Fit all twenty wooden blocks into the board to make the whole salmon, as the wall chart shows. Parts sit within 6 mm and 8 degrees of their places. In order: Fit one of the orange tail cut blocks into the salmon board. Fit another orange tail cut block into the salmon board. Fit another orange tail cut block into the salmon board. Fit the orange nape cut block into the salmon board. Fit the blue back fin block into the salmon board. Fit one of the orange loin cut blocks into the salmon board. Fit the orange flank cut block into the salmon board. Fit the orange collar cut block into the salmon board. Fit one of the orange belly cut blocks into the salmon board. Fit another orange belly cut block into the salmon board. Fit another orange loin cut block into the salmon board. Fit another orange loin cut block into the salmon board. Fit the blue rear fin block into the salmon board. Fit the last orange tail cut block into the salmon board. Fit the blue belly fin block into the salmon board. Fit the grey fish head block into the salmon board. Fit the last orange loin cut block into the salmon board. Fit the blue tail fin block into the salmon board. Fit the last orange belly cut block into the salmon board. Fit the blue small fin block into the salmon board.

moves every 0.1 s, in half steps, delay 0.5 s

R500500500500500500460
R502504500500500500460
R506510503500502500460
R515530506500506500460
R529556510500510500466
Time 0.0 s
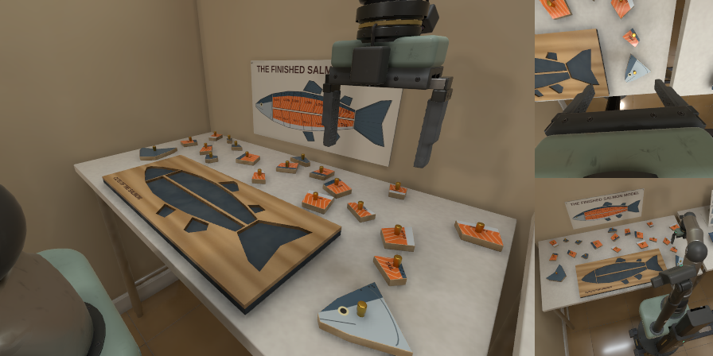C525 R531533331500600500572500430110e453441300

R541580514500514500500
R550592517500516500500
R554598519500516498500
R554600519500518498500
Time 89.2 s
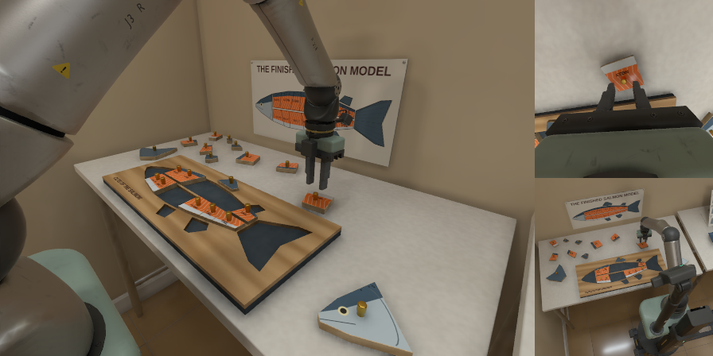C525 R527579398500600500564500423032e481468340

hold
hold
R500500500500500500468
hold
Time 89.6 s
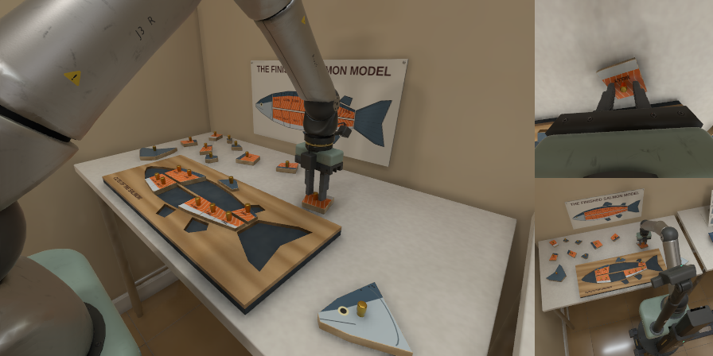C525 R527586398500600500564500423032e483471342

hold
hold
hold
hold
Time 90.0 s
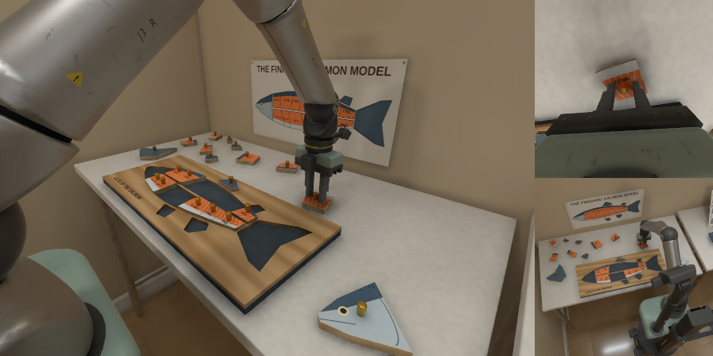C525 R527587398500600500564500423030e483472342

R500492500
R500482500
R498462500500498500500
R496442499500496500500
R484434502500486500500
R467442504500470500500
R449462505500454500500
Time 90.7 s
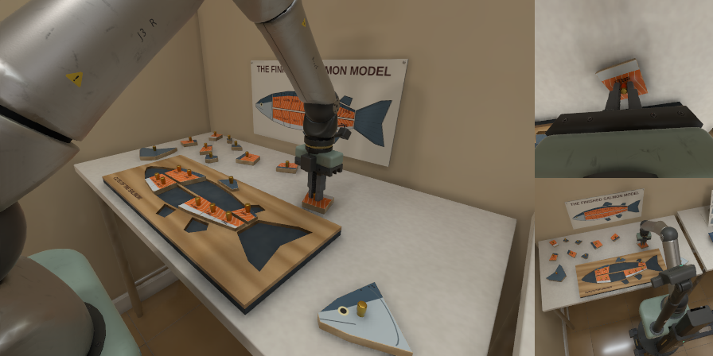C525 R527587398500600500564500423012e483472342

R437482506498442500500
R430496507498434500500
R427498506500432500500
R427498504500432502500
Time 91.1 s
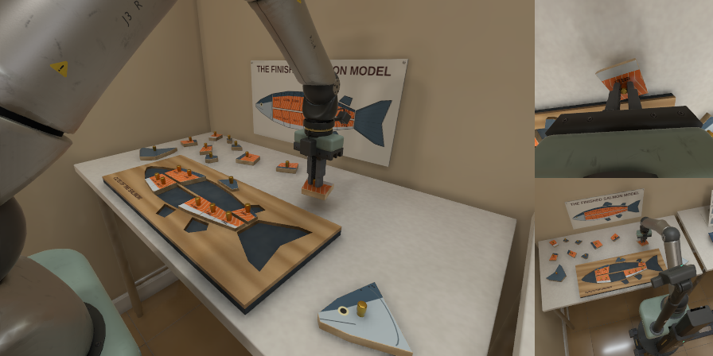C525 R525575399500600500568500427012e480466338

R427500506500432500500
R427502506500434500500
R427500506500434500500
R428498507500432500500
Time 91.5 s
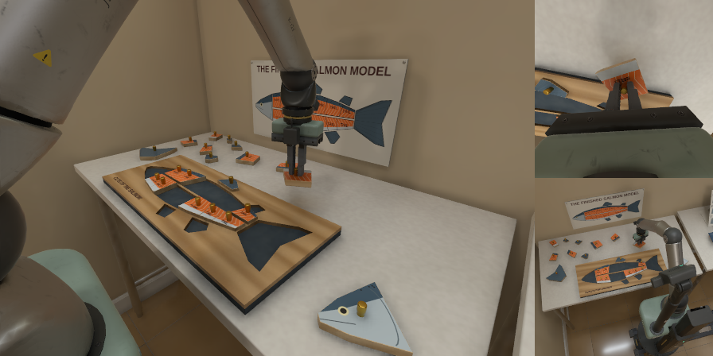C525 R512570400500600500592500461012e475461335

R427500506500432500500
R427500506500434502500
R427500506500434502500
R428500507500432500500
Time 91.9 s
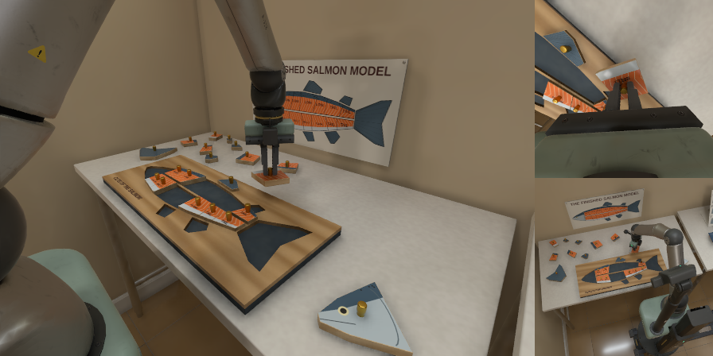C525 R496570401500600500599500512012e471457333

R427500506500432500500
R428498509500434500500
R428500507500434500500
R427500506500432500500
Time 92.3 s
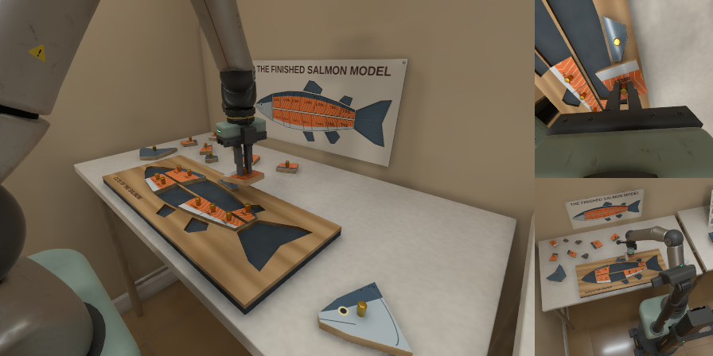C525 R480570403500600500580500560012e468456332

R427500506500432500500
R427500506500432500500
R429500505500434500500
R433500505500438500500e504512519
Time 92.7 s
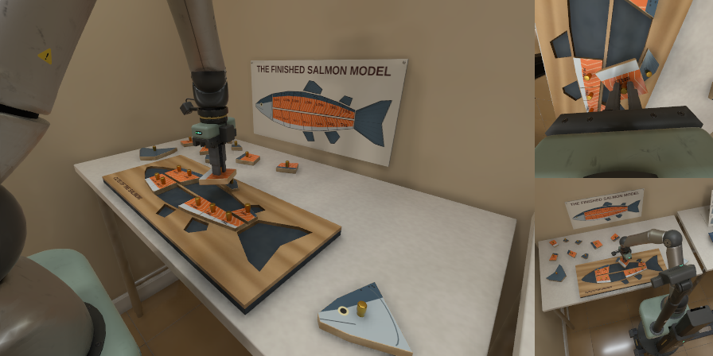C525 R464570404500600500540500592012e466455333

R439502506500444500500
R457514504500460502500
R473524502500478502500
R490524501500490500500
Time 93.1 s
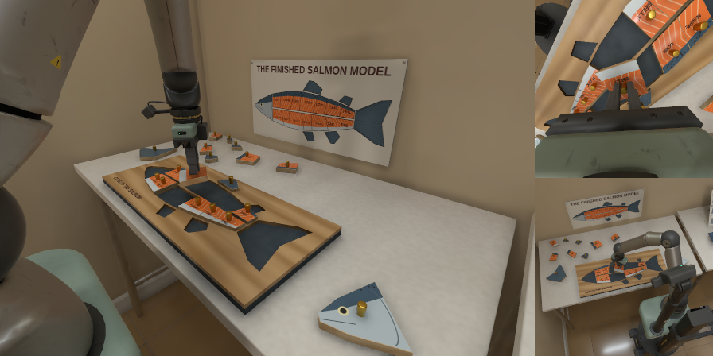C525 R448570406500600500489500599012e465456336

R496518499
R500512500
R502510500
R500508500
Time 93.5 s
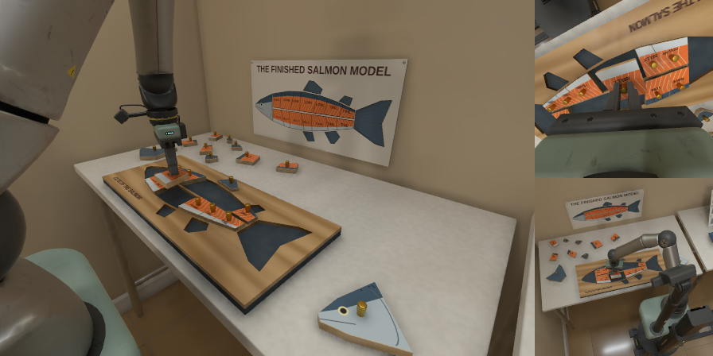C525 R435572407500600500450500587012e465459340

R500506500
hold
hold
hold
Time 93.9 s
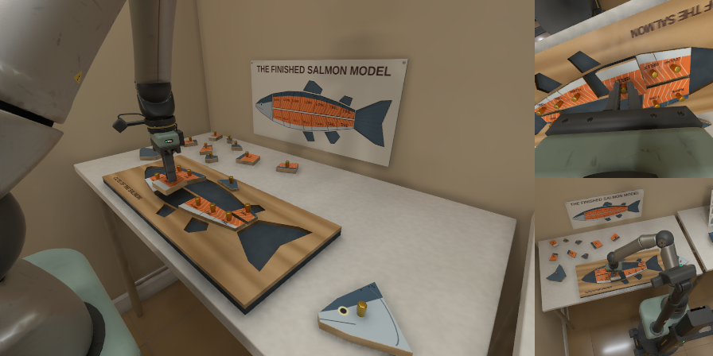C525 R434576407500600500446500584012e465461343

R500502500
R500504500
R500506500
R500508500
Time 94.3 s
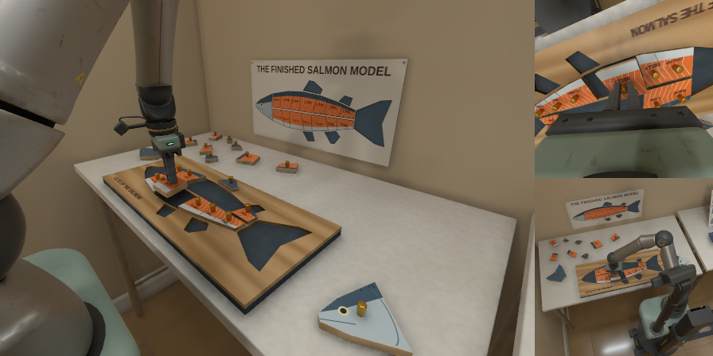C525 R434577407500600500446500584012e465462344

R500510500
R500510500
R500510500
R500510500
R500508500
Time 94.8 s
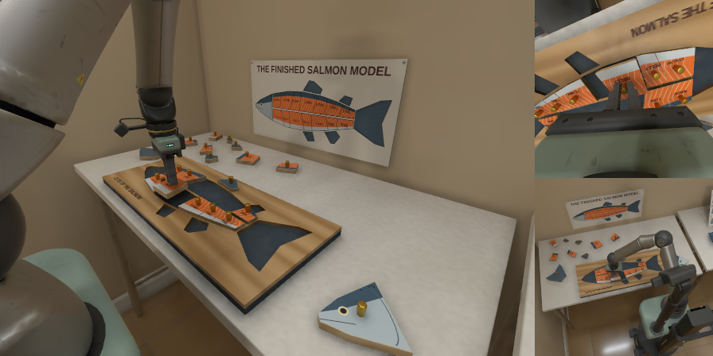C525 R434578407500600500446500584012e465462344

R500508500
R498508502
R498508502
R498504502
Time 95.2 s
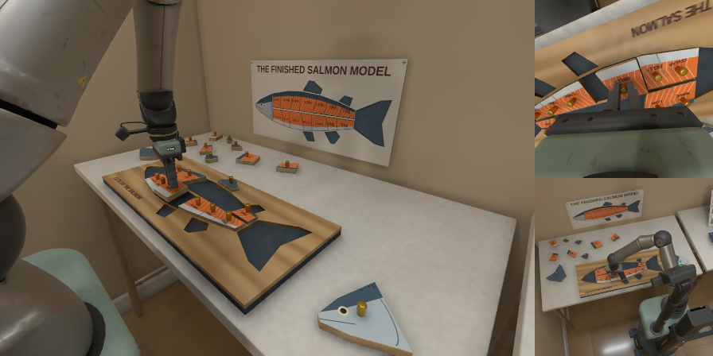C525 R434581407500600500446500584012e466463345

hold
hold
hold
R500500500500500500512
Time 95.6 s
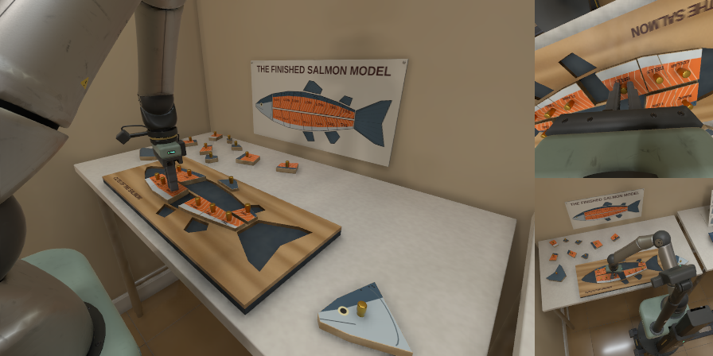C525 R433583407500600500446500584012e466464347

hold
hold
hold
hold
R500492500
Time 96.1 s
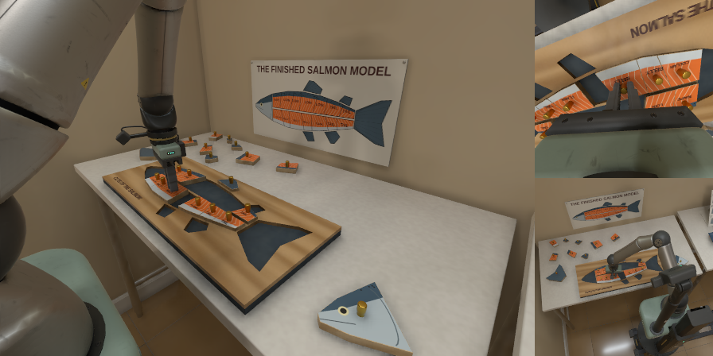C525 R433583407500600500446500584014e465465347

R500480502
R501466508502498498500
R499458522503496496508
R499468552505490491500
R499484583510484483500
R498496605517478480500
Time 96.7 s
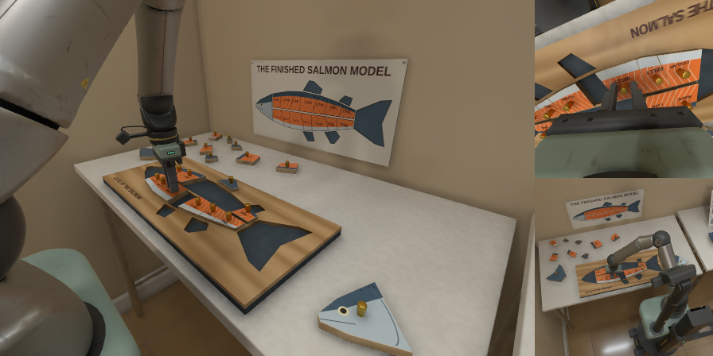C525 R433582407500600500446500584024e465464347

R498500617519476478500
R500500621521476479500
R498500623523476479500
R500500623523474479500
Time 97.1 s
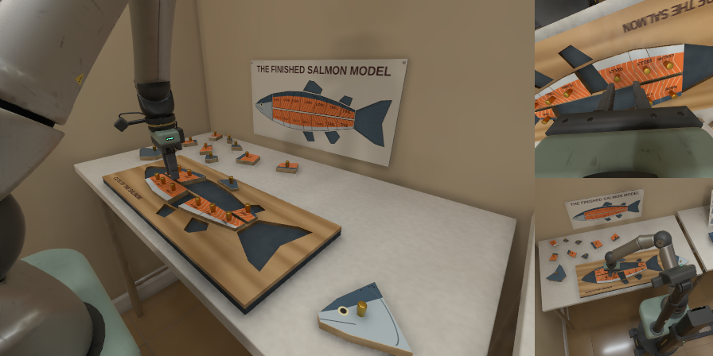C525 R433575413504600503443500582032e463463346

R499502625525474479500
R500500623527474481500
R498500623526474483500
R500500623528476486500
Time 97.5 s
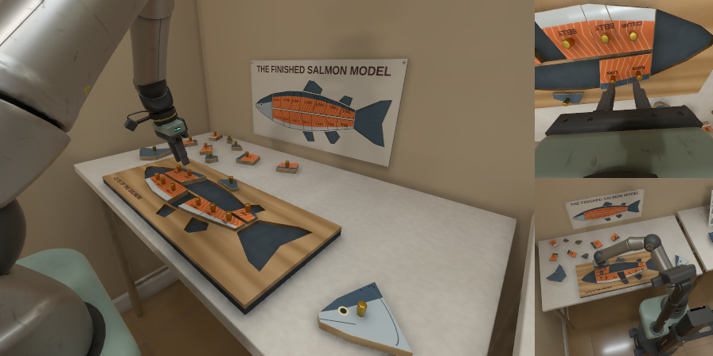C525 R433574438517597517430500571032e456470357

R498500623528476486500
R498500623528474486500
R498502623530474488500
R499500613527476492500
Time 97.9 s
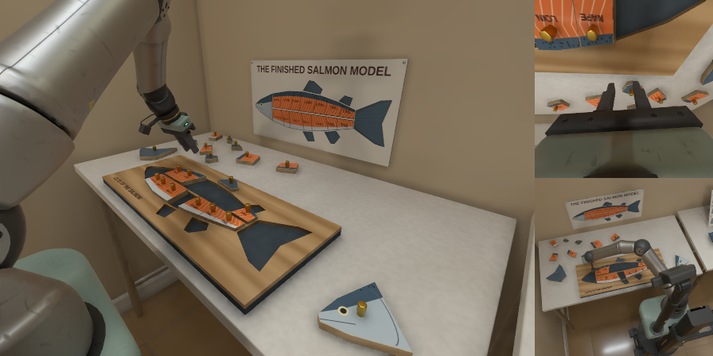C525 R433574464526589537417500556032e449481368

R499500597525480493500
R499504564519486494500
R499508534510492497500
R500504514
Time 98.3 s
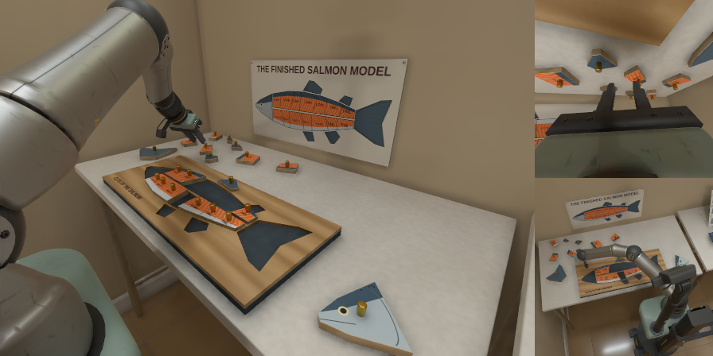C525 R433574491526577558409501540032e443496377

hold
hold
hold
R500512500
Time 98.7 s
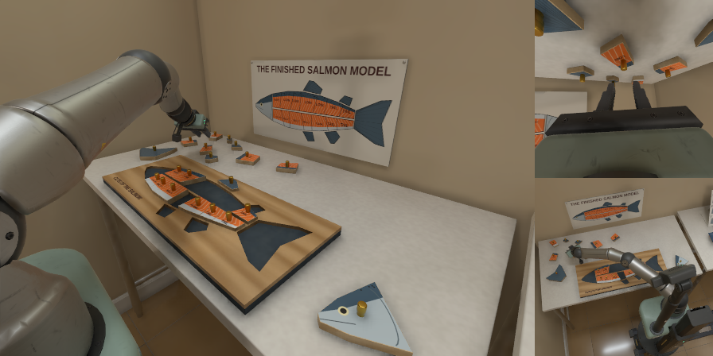C525 R433575511521565573404500527032e439513383

R498524498
R498532498
R500534498
R500530498
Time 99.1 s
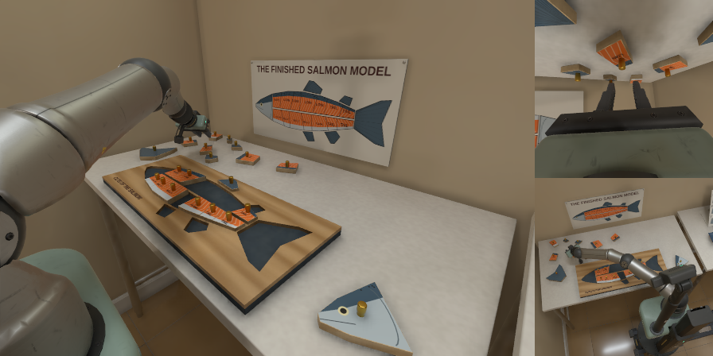C525 R433575513520563575403500526032e439515383

R500522500
R500514500
R502508500
hold
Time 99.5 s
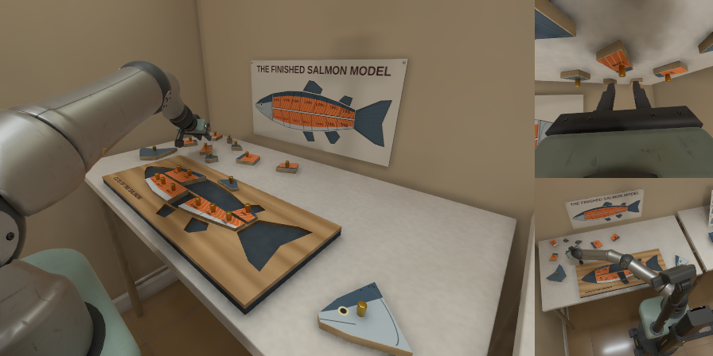C525 R433580513520563575403500526032e438517383

R500500500500500500468
hold
hold
hold
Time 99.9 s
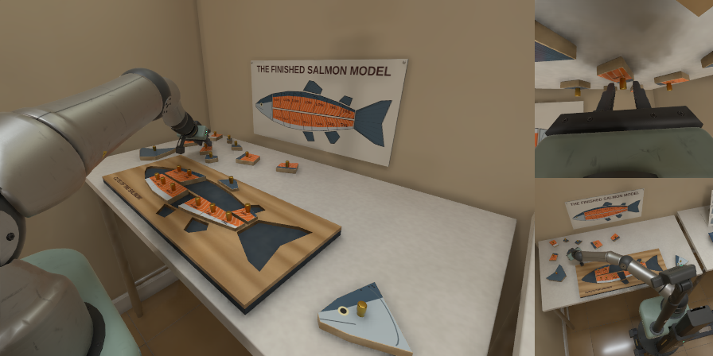C525 R433585512520563575403500526032e437520384

hold
hold
R500492500
R500482500
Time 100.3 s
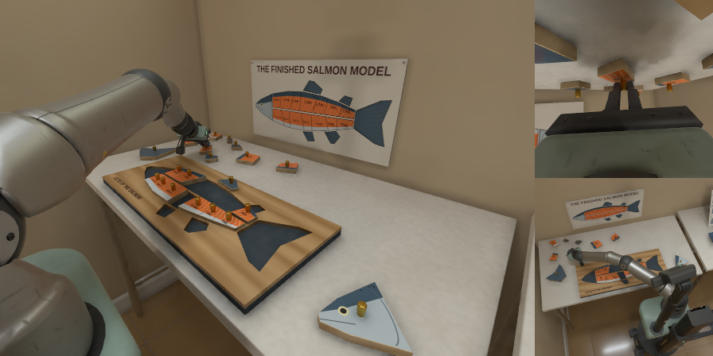C525 R433585512520563575403500526012e437520384

R500458498e511476495
R501440492500502500500e515458492
R506432469500510500500
R508442443500520500500
R516464413498530500500
R521486392498536500500
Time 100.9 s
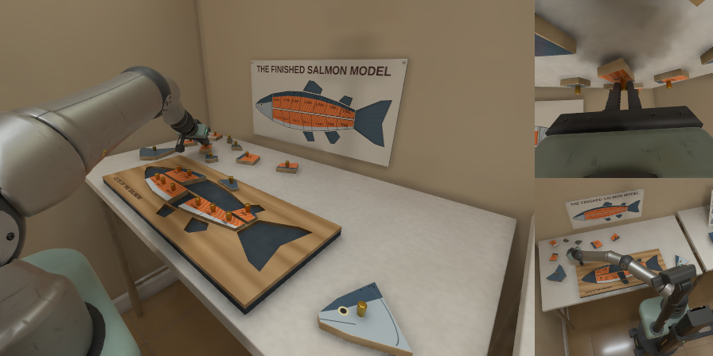C525 R433582512520563575403500526012e438519384

R524496380498540500500
R523500376498544500500
R523504376498544500500e485442464
R522502378498542500500e490450466
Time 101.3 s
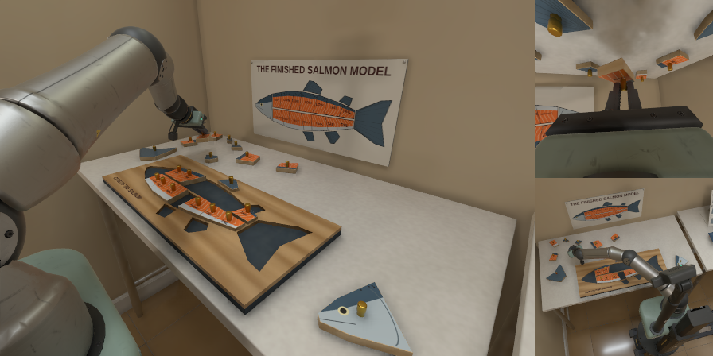C525 R434569503527563573406500535012e440503380

R524502378498542500500e488456468
R521502376500544500500e486460470
R521502376500544500500
R520502378498542500500
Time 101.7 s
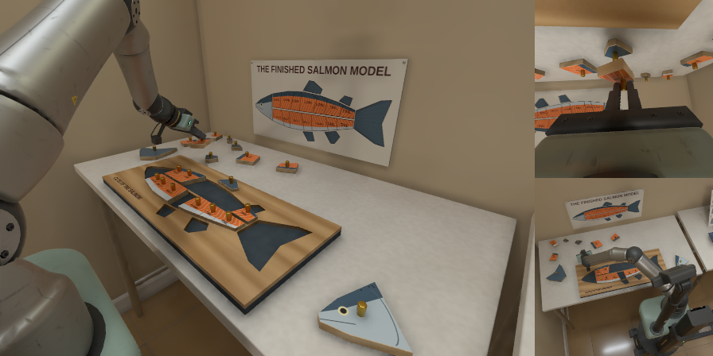C525 R439568477547563561421500561012e435483371

R520502384498540500500
R518504393498538500500
R512514423498528500500
R506526454498518500500
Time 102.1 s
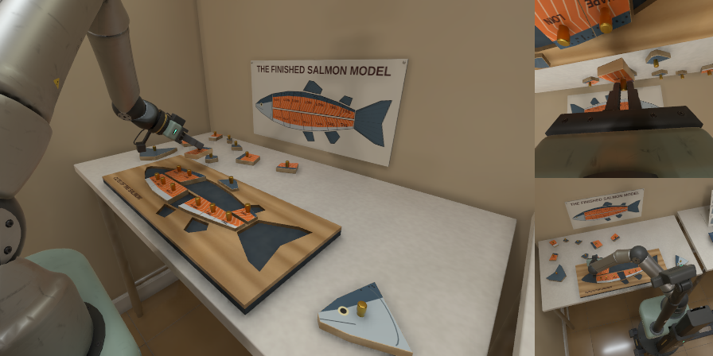C525 R443568451564563544444499583012e433472363

R503528478
R501520492
R500514498
R500512500
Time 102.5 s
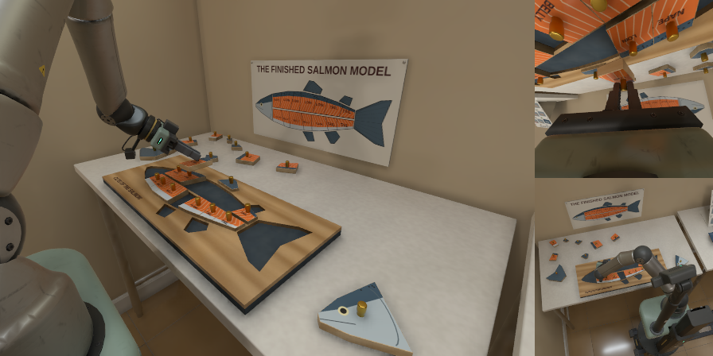C525 R448569427574563525468499595012e431466357

R500510500
hold
R500502502
hold
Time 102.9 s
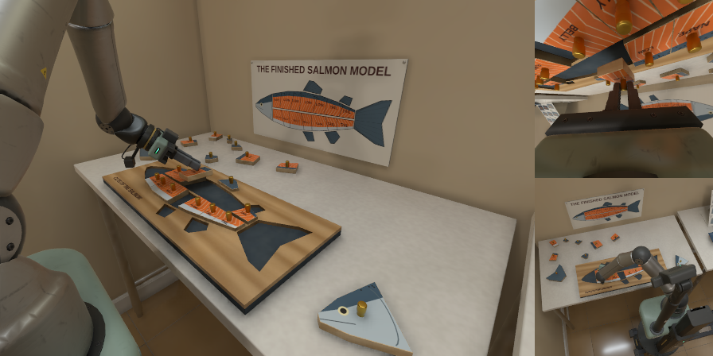C525 R448573422575563520473500596012e431467358

hold
hold
R500502500
R500504500
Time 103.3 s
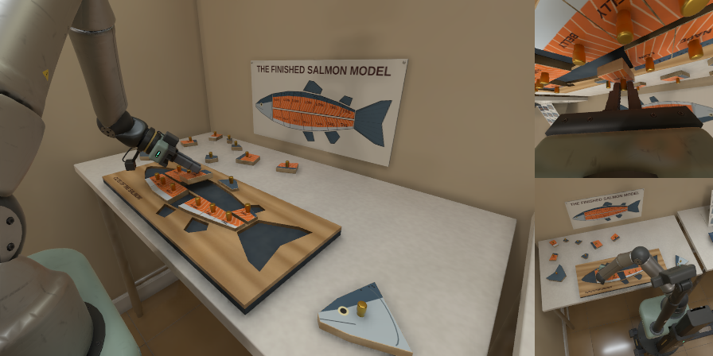C525 R448575423575563520473500596012e430468359

R500506500
R500508500
R500510500
R500512500
R500510500
R500510500
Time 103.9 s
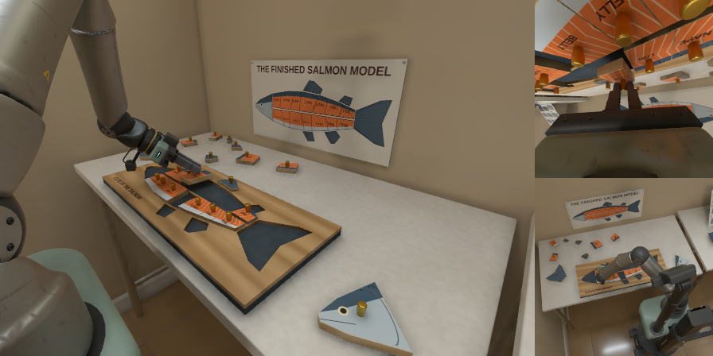C525 R448576423575563520474500596012e430468360

R500510500
R498508500
R498508502
R497508504
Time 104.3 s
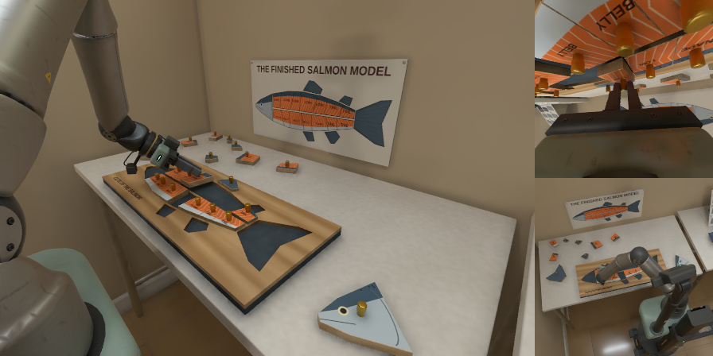C525 R448578423575563520473500596012e430470361

R498506502
hold
hold
R498502500500500500512
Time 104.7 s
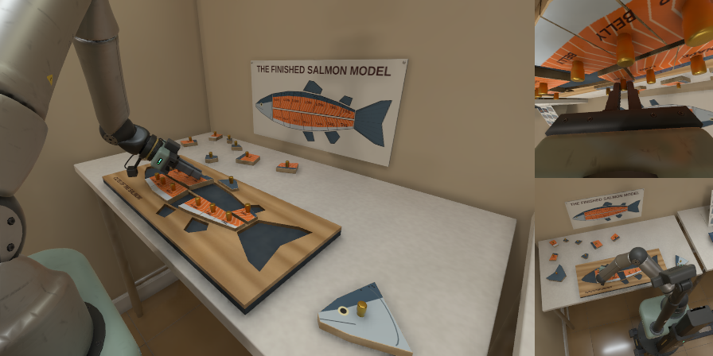C525 R448580423575563520473500596012e430471362

hold
R500500500
hold
R500494500
R500486500
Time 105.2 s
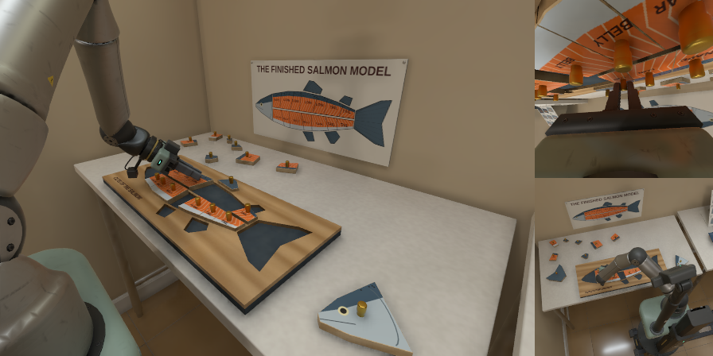C525 R448581423575563521474500596012e430472363

R501474504500498502500
R507460511
R518460533497496506508
R532478561494490513500
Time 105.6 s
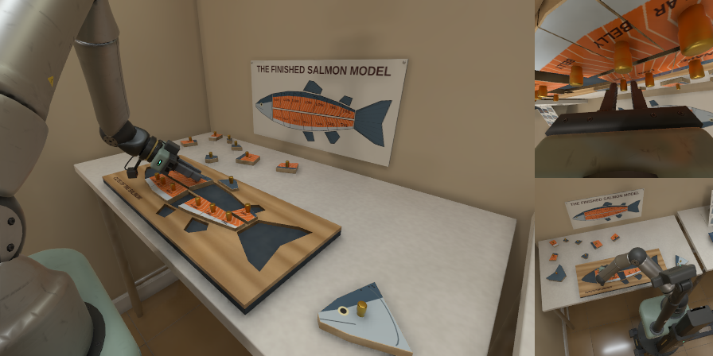C525 R448581423575563520474500596024e430472363

R545492587494486517500
R551498600493484519500
R554500608493482521500
R556500610493480521500e571550530
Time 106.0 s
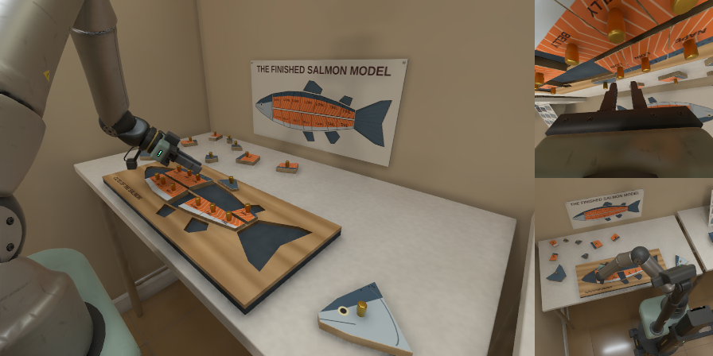C525 R449574425574564521472500596024e431469360

R556500610491480521500
R556500610489482521500
R552500606491482519500
R546502593492484517500
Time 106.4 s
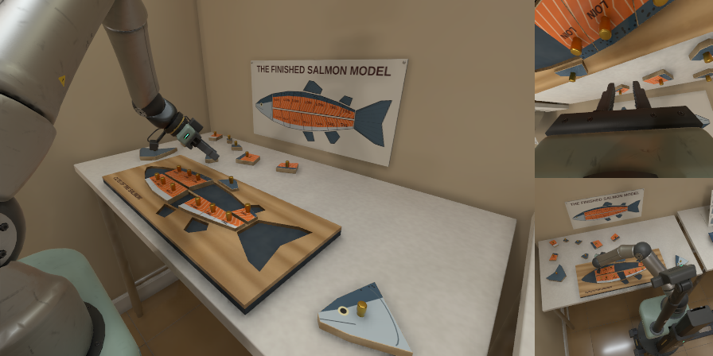C525 R458572444562575524463501593032e440471361

R539504572494488513500
R522512545497492508500
R509512521499496504500
hold
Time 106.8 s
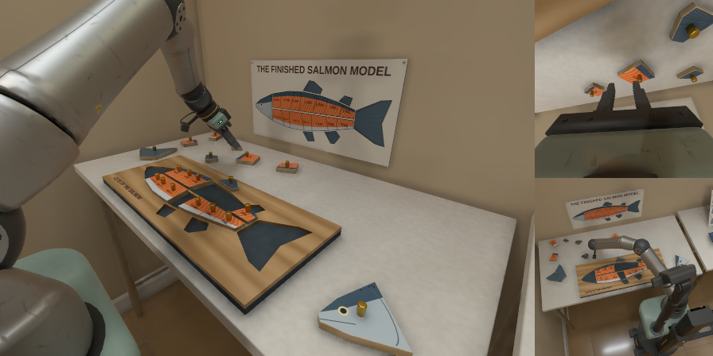C525 R471572468546585525450501587032e454485369

R502502502500500500500
hold
hold
R500512500
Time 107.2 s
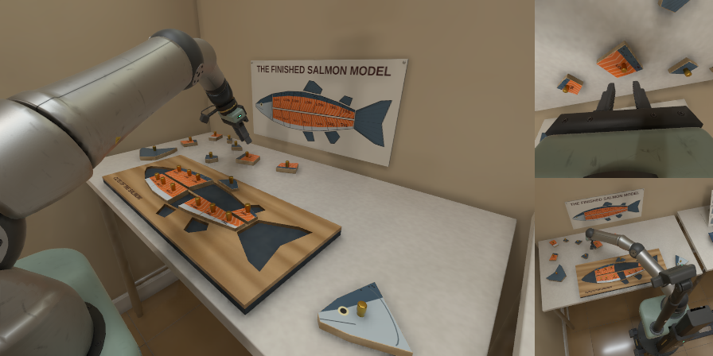C525 R478573481536590525444500583032e457504377

R500528500
R500542500
R500544500
R500536500
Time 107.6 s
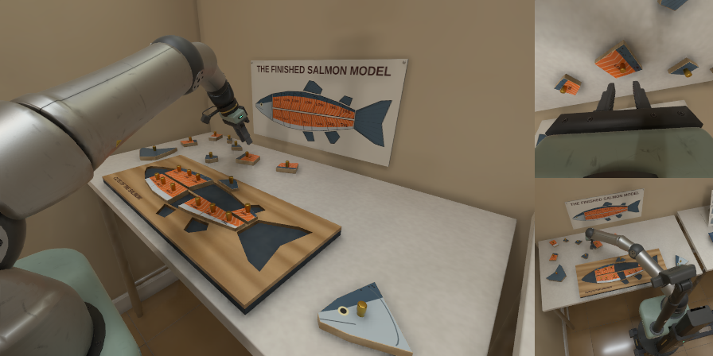C525 R478574482536590525443500582032e457507378

R500528500
R500516500
R500508500
hold
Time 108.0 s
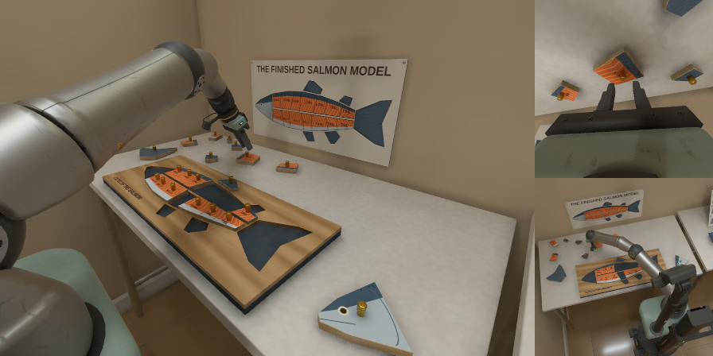C525 R478581482536590525444500583032e457509379

hold
R500500502500500500468
hold
hold
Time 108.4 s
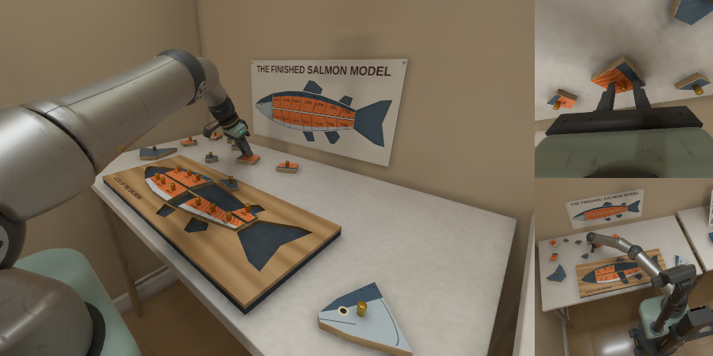C525 R478586482536590525444500583032e457512379

hold
hold
hold
R500492500
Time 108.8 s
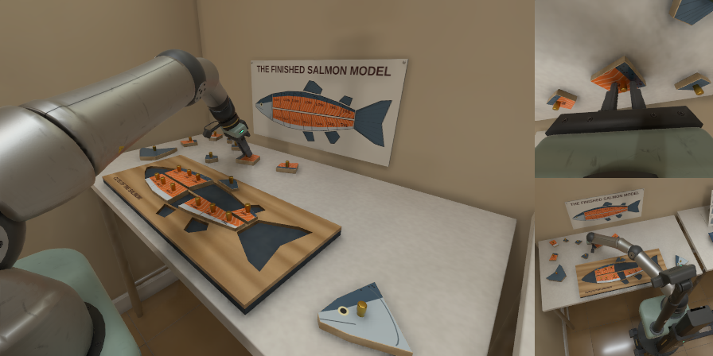C525 R478586482536590525444500583012e457512379

R500482500
R500460498
R499440494500504500500
R495434479500518500500
R489442462500532500500
R484462441500548500500
R482482425498560500500e492458485
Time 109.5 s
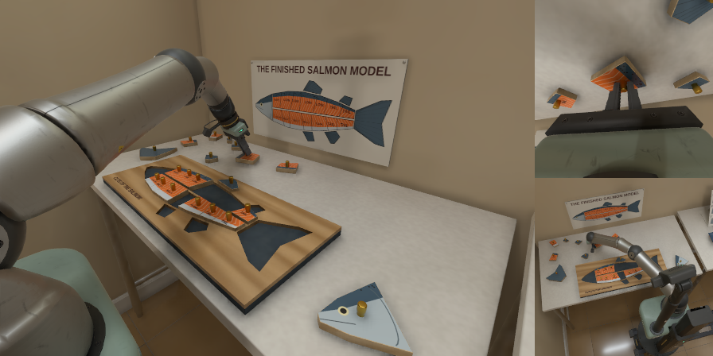C525 R478584482536590525443500582012e457511379

R479494416498566500500
R479500412500570500500
R476500412500570500500
R476502412498570502500
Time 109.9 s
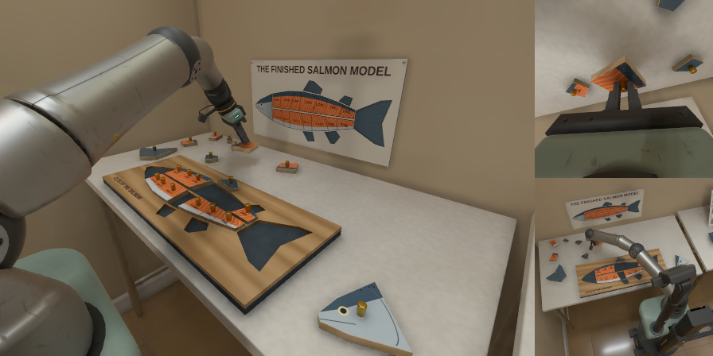C525 R477572478539590520455500589012e456502377

R477502414498570502500
R477500414498570500500
R475500414498572500500
R475500414500572502500
